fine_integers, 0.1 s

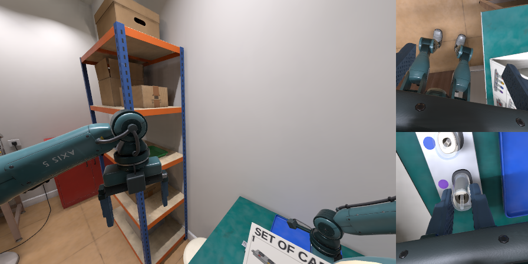R 206 -532 69, 0 0 -100, 37 -93 0, 21. L 414 -42 372, 0 0 -100, 0 -100 0, 110. Base. Camera 111 -42 632, 86 -45 -24, -47 -88 0
20606,-53172,6878,30829,5896,20,2122,41391,-4203,37226,31399,17,26,11000,0,0,0

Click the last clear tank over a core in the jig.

20651,-53088,6378,30864,5911,58,23,41459,-4331,37175,31415,13,11,11000,-2,0,0
